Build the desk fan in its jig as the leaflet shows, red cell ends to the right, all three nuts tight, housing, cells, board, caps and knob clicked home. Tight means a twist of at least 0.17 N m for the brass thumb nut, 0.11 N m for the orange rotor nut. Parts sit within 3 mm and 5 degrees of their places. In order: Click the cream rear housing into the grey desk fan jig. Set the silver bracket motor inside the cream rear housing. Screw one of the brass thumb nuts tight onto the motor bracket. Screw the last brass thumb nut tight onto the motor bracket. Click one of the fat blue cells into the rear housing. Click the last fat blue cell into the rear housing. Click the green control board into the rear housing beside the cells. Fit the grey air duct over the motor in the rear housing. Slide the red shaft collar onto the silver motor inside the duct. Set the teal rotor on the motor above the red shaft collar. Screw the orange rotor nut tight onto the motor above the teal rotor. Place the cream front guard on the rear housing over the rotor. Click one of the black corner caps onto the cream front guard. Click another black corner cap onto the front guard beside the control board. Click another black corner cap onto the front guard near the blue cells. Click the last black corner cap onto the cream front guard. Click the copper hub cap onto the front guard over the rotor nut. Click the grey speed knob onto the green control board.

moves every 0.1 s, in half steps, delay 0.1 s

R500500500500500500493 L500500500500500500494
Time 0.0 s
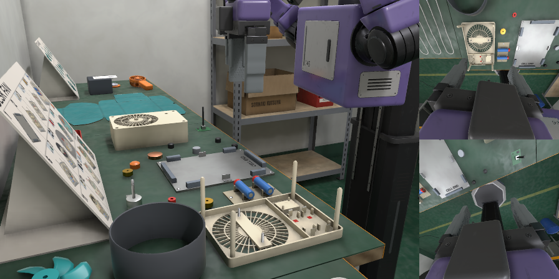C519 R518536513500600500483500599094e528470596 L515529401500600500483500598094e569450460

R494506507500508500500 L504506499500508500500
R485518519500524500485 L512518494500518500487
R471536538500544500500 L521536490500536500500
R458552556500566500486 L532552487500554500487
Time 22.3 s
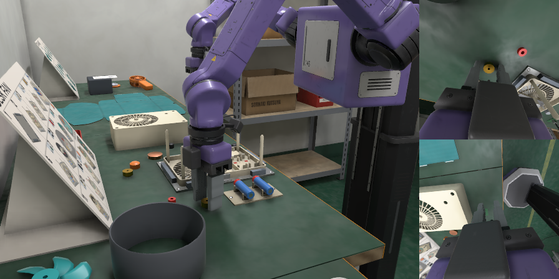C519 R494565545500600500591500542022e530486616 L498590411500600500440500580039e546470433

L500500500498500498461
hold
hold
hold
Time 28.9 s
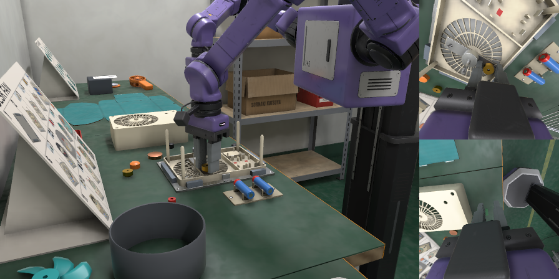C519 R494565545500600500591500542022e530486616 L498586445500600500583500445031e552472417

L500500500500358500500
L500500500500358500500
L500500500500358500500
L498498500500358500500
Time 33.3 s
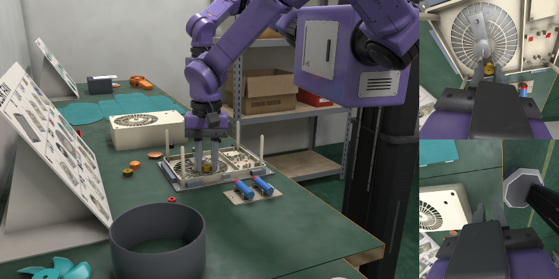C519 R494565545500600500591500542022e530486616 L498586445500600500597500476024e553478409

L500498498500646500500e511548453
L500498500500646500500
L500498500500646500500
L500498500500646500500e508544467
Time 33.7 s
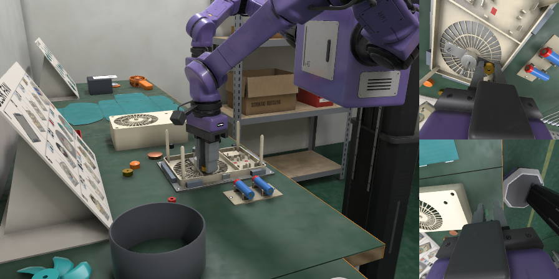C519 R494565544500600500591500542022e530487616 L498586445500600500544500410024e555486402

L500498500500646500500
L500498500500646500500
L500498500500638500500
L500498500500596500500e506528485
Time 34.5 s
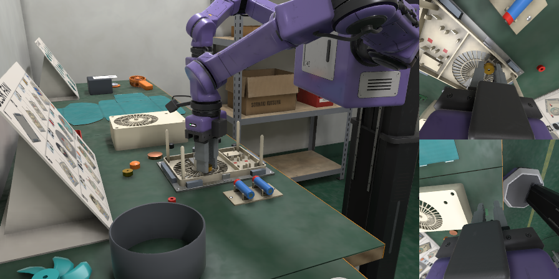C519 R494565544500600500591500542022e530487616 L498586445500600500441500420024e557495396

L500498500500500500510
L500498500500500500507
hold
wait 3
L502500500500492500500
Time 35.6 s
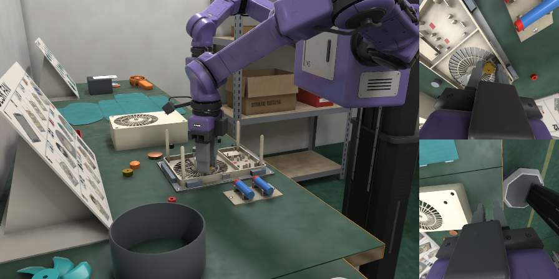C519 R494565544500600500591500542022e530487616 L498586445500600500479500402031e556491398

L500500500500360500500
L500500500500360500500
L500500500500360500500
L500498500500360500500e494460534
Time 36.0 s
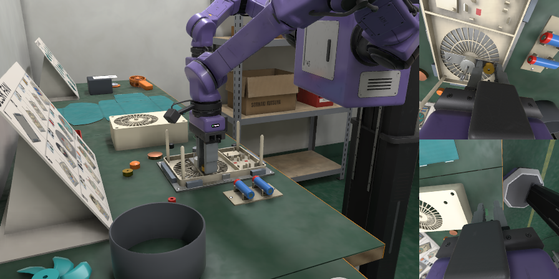C519 R494565544500600500591500542022e530486616 L498586445500600500550500414031e555486402

L500498500500360500500
L500498500500360500500
L500500500500360500500
L500500500500360500500
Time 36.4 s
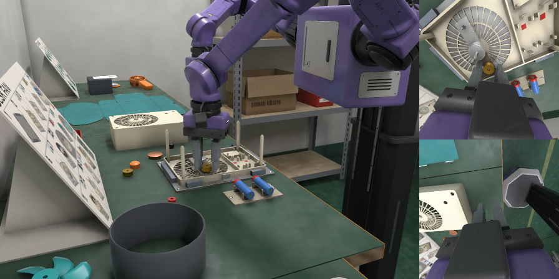C519 R494565544500600500591500542022e530487616 L498586445500600500600500491031e553477411

L500500500500360500500e489460555
L500498500500362500500
L500498500500362500500
L500500500500360500500
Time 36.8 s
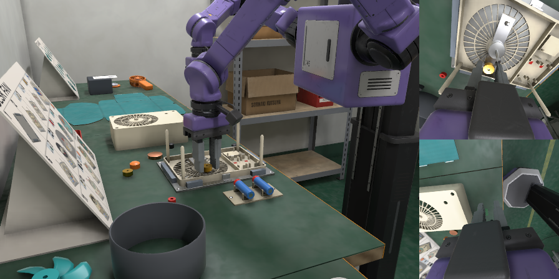C519 R494565544500600500591500542022e530486616 L498586445500600500574500568031e551470421

L500500500500360500500
L500500500500360500500
L500498500500362500500e494484560
L500500498500362500500
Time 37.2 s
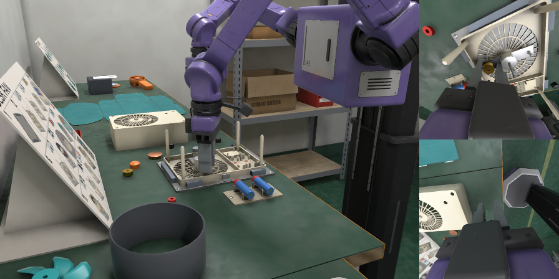C519 R494565545500600500591500542022e530486616 L498586445500600500498500600031e550466433

L500500498500360500500
L500500500500360500500
L500498500500360500500
L500498500500362500500
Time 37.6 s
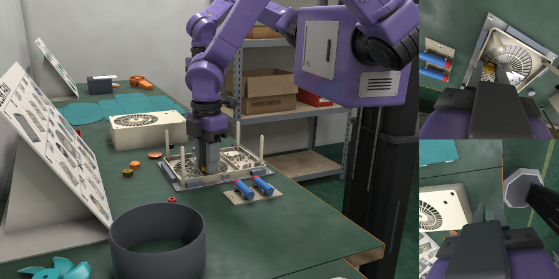C519 R494565544500600500591500542022e530486616 L498586445500600500424500565031e549464445

L500500500500362500500
L500500500500368500500
L500500500500406500500
L500500500500452500495
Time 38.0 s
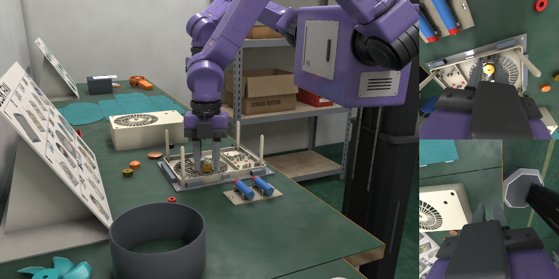C519 R494565545500600500591500542022e530486616 L498585444500600500400500494031e549464455

hold
L502500500500498500495
hold
L500500500500510500495
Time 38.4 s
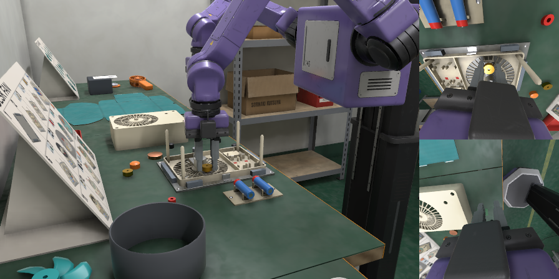C519 R494565544500600500591500542022e530486616 L498586445500600500401500488024e549465455

L500500500500550500500
L500500500500596500495
L500500500502630500500
L502500500502642500500e504498427
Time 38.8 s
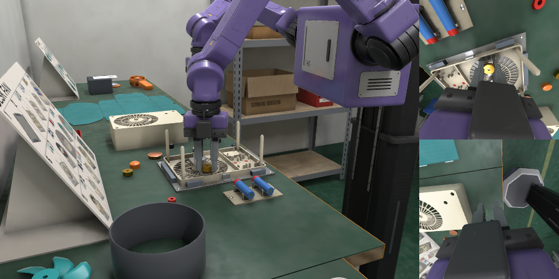C519 R494565545500600500591500542022e530486616 L498586445500600499405500532024e549464450

L502500500502644500500
L502500500502646500500
L502500500500646500500
L502500500500646498500
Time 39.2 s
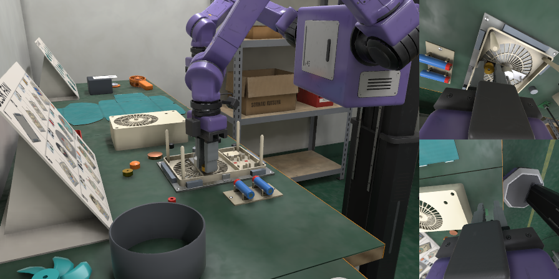C519 R494565545500600500591500542022e530486616 L498586445500600499464500593024e550465438

L502500500500646498500
L502500500500646498500e508524420
L502500500502646500500
L502500500502644500500
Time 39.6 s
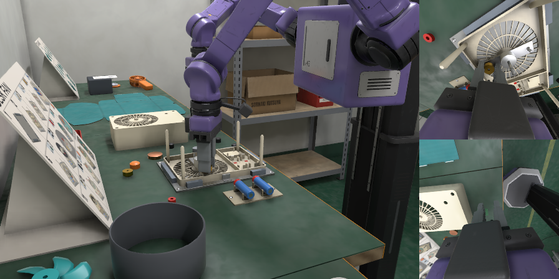C519 R494565545500600500591500542022e530486616 L498586445500600499549501587024e551468426

L502500500502644498500
L502500500500644498500
L502500498500646498500
L500500498500646500500e512546437
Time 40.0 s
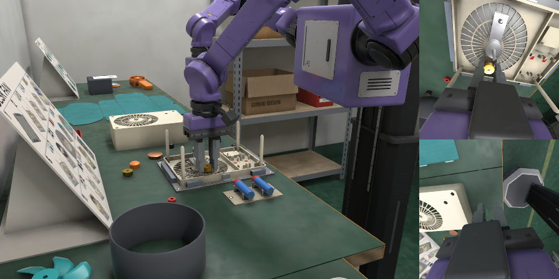C519 R494565544500600500591500542022e530486616 L498586445500600500596500529024e552473417

L500500498500646500500
L500500498500644500500
L500498498500646500500e511548453
L500498500500646500500
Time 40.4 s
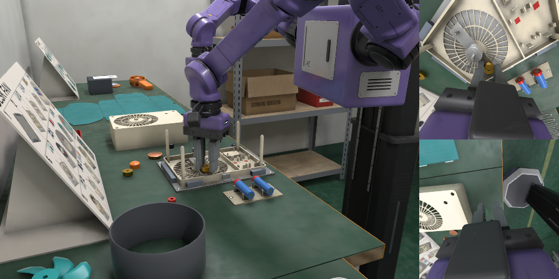C519 R494565545500600500591500542022e530486616 L498586445500600500577500437024e554482405

L500498500500646500500
L500498500500644500500e508544467
L500498500500644498500
L500498500500646498500
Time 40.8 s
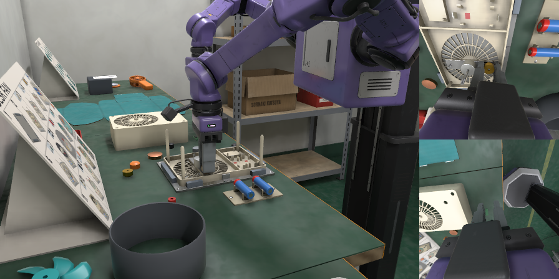C519 R494565544500600500591500542022e530486616 L498586445500600500501500400024e556490399

L500498500502646500500
L500498500502638500500e509536479
L500498500502598500500
hold
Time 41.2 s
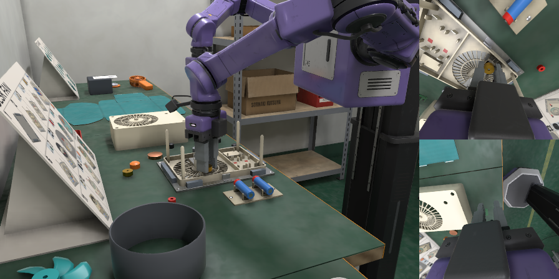C519 R494565545500600500591500542022e530486616 L498586445500600500433500425024e556494396

hold
hold
L500498500500500500500
L500498500500500500510
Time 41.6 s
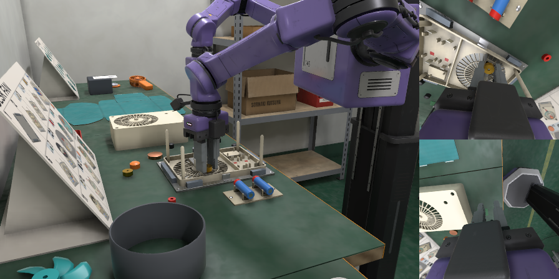C519 R494565544500600500591500542022e530486616 L498586445500600500424500435024e557496395

L500498500500500500507
hold
hold
L502500500500492500500
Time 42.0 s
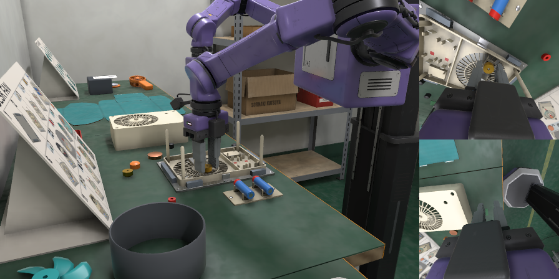C519 R494565545500600500591500542022e530486616 L498585445500600500424500435031e557496395

L502500500500452500500
L500500500500406500500
L500500500500370500500e494470517
L500500500500358500500
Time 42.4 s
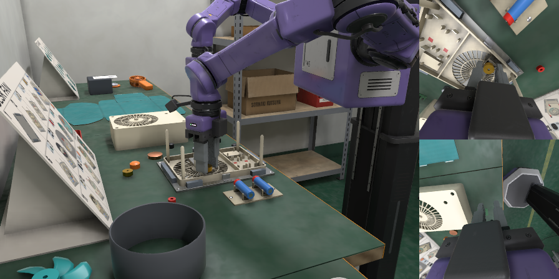C519 R494565544500600500591500542022e530486616 L498585445500600500459500409031e556493397

L500500500500354500500
L500500500500354500500e492462525
L500500500500354500500
L500500500500354500500
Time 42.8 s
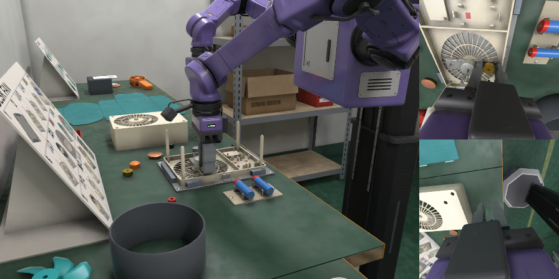C519 R494565545500600500591500542022e530486616 L498586445500600500544500410031e555487401

L500500500500354500500
L500498500500356500500e493456541
L500498500500356500500
L500498500500356500500
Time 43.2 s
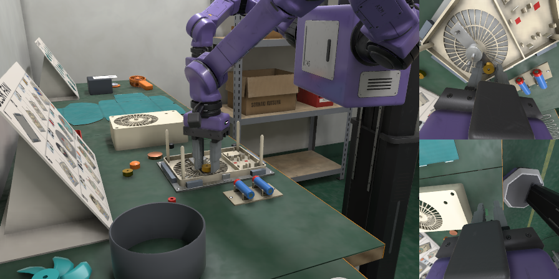C519 R494565545500600500591500542022e530486616 L498586445500600500597500476031e554479409

L500500500500354500500e489458555
L500500500500354500500
L500500500500354498500
L500498500500356500500
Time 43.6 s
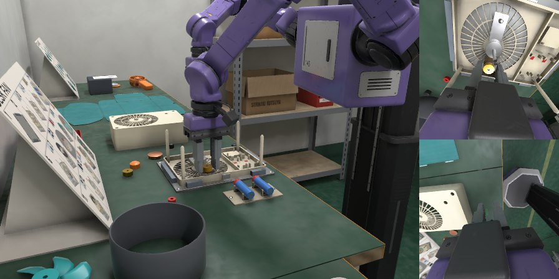C519 R494565544500600500591500542022e530486616 L498586445500600500581500559031e552471419

L500498500500356500500
L500500500500356500500e493474568
L500500500500354500500
L500500498500354500500
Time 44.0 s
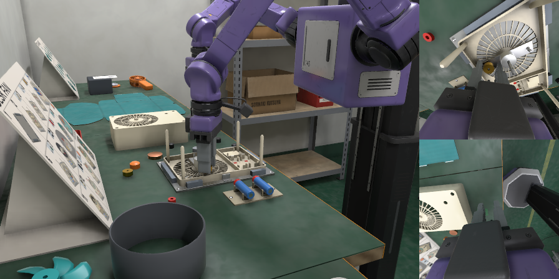C519 R494565545500600500591500542022e530486616 L498586445500600500506500600031e550466431

L500498498500354500500
L500500500500356500500
L502500500500356500500
L500500500500356500500e494498560
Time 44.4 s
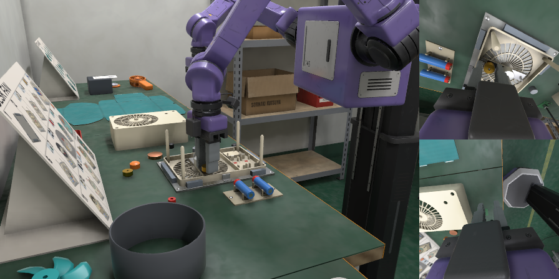C519 R494565545500600500591500542022e530486616 L498586445500600500435500576031e550464441

L500498500500356500500
L500500500500364500500
L500500500500404500500
L500500500500450500495
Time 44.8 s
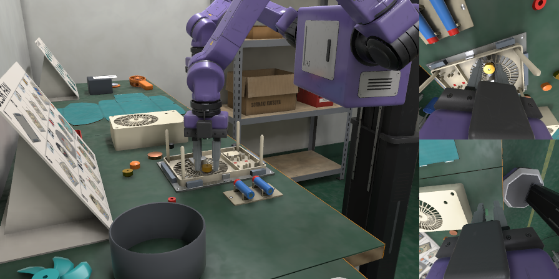C519 R494565545500600500591500542022e530486616 L498586444500600500400500496031e549464453

hold
L500500500500498500495
hold
L500500500500502500495
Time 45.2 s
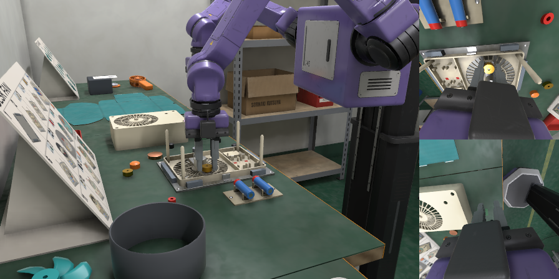C519 R494565544500600500591500542022e530486616 L498585445500600500401500489024e549464454

hold
L500500500500508500495
L500500500500548500500
L500500500500594500500
L500500500500630500500
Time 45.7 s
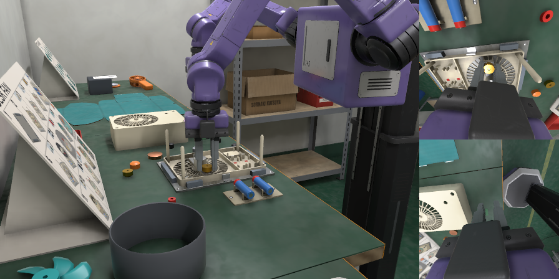C519 R494565545500600500591500542022e530486616 L498585445500600499400500504024e549464452

L500500500502642500500
L500500500502646498500
L500500500502646498500e505508423
L500500500500646500500
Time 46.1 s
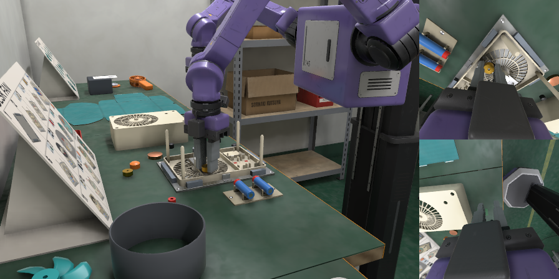C519 R494565545500600500591500542022e530486616 L498586445500600500429500570024e549464444

L500500500502644500504
L500500500502644500500
L500500500502646500500e508524422
L500500500500646500500
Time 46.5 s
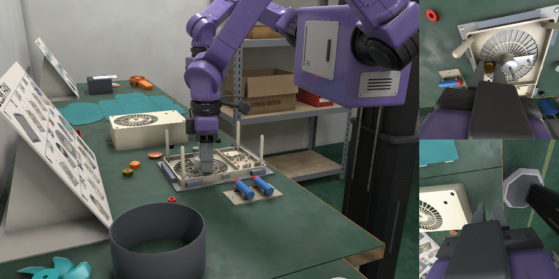C519 R494565545500600500591500542022e530486616 L498586445500600500519500598024e551467428

L500500500500646500500
L500500500500644500500e511540425
L500500500500644500500
L500500500502644498500
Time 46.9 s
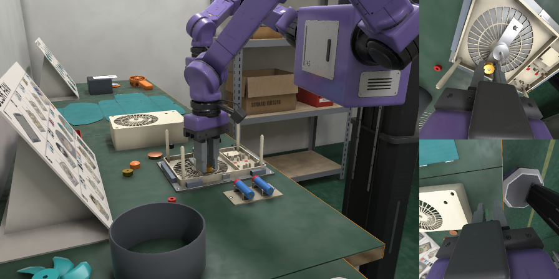C519 R494565545500600500591500542022e530486616 L498586445500600499588501548024e552473416

L500500500502646498500
L500500500500646500500
L500500500500646500500e512548449
L500500500500646500500
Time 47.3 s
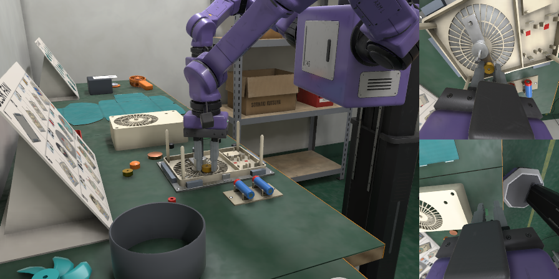C519 R494565544500600500591500542022e530486616 L498586445500600500593500464024e554481406

L500500500502646500500
L500500500502646500500
L500500500502644500500e510542467
L500498500500644500500
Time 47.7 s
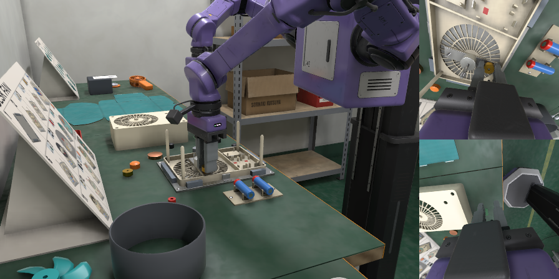C519 R494565545500600500591500542022e530487616 L498586445500600500532500405023e555489400

L500498500500646500500
L500498500500646500500e510540476
L500498500502638500500
L500498500502598500500
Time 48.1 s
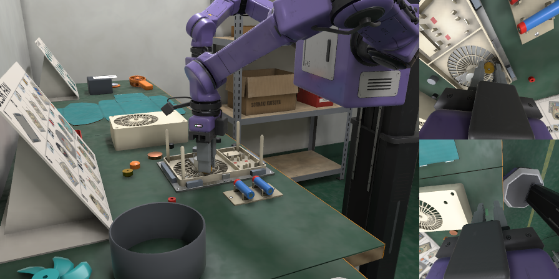C519 R494565545500600500591500542022e530487616 L498586445500600499448500415023e557496396

hold
L500498500500516500500
hold
hold
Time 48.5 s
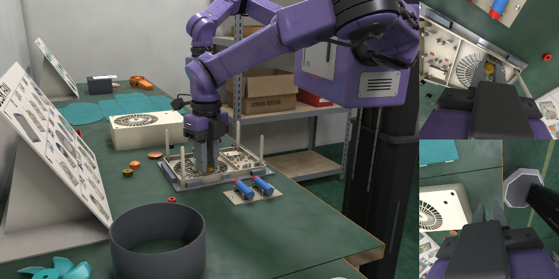C519 R494565544500600500591500542022e530487616 L498586445500600500423500436023e557497395

hold
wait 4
L500496500500500500510
L500496500500500500507
hold
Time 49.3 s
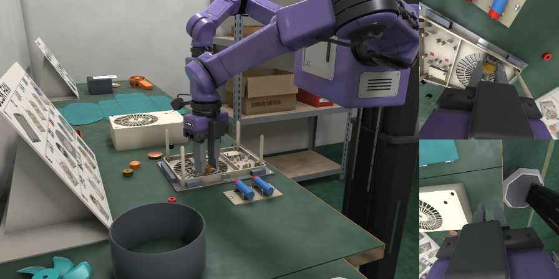C519 R494565544500600500591500542022e530487616 L498585445500600500423500436030e557497395

hold
L502502498500474500500
L502502500500426500500
L502500500500384500500
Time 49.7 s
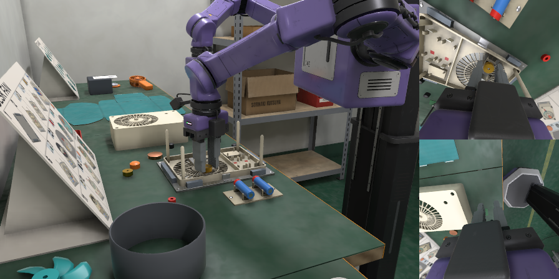C519 R494565544500600500591500542022e530487616 L498585445500600500434500425030e557496396

L500498500500362500500e494468517
L500498500500356500500
L500500500500354500500
L500500500500354500500e492460527
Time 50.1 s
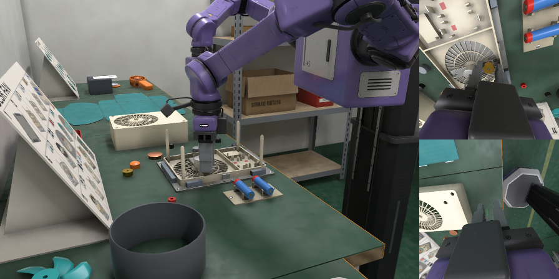C519 R494565544500600500591500542022e530486616 L498585445500600500512500401030e556489399

L500500500500354500500
L500500500500354500500
L500500500500354500500e491458539
L500498500500354500500
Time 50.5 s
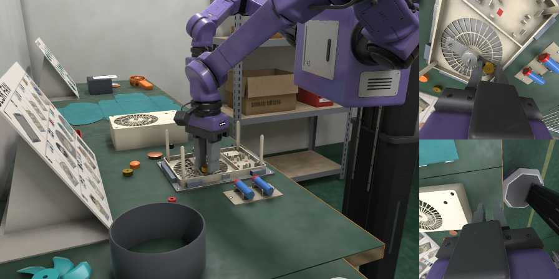C519 R494565545500600500591500542022e530486616 L498585445500600500584500445030e554482405

L500498500500354498500
L500498500500354498500
L500500500500354500500e489458557
L500500500498356500500
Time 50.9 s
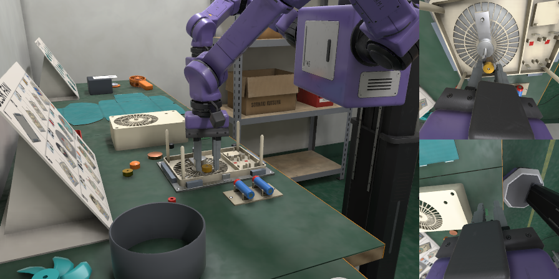C519 R494565544500600500591500542022e530486616 L498585445500600500595500530030e553474414

L500500500500356500500
L500500500500354500500
L500498500500354500500
L500498500500354500500e493476568
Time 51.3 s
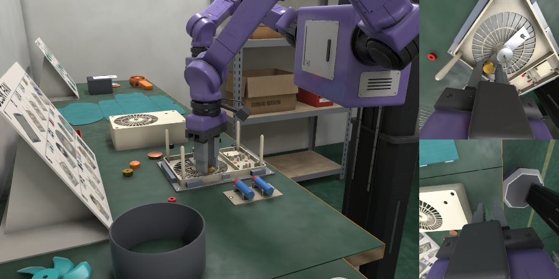C519 R494565544500600500591500542022e530486616 L498585445500600500538500592030e551468426

L500498500500356500500
L500500498500356500500
L500500498500356500500
L500500500500354500500
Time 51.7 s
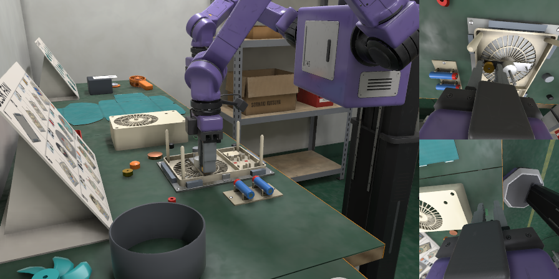C519 R494565544500600500591500542022e530486616 L498585444500600500454500589030e550465438

L500500500500354500500
L500500500500354500500
L500500500500356500500
L500500500500382500500
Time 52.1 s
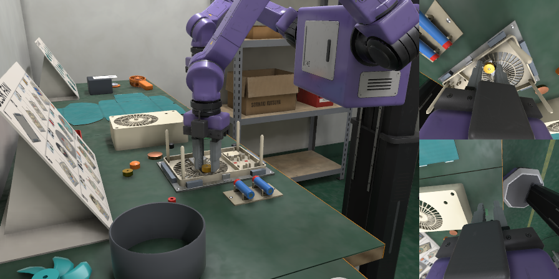C519 R494565545500600500591500542022e530486616 L498585444500600500402500521030e549464450

L500500500500428500500
L500500500500470500495
hold
L500500500500500500495
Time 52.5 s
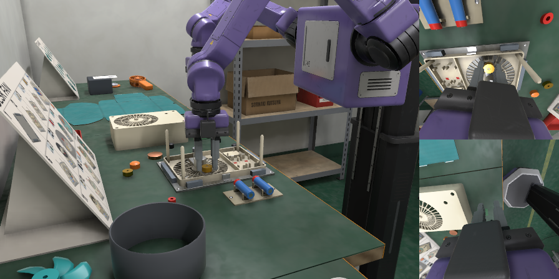C519 R494565545500600500591500542022e530486616 L498585445500600500401500489025e549464455

hold
L500500500500502500495
hold
L500500500500526500495e501498480
L500500500500572500500
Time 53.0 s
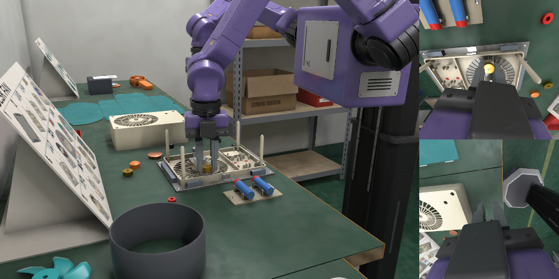C519 R494565545500600500591500542022e530486616 L498585445500600500401500490022e549464454

L500500500500614500504
L500500500502636500500
L502500500502642500500
L502500500502642498500
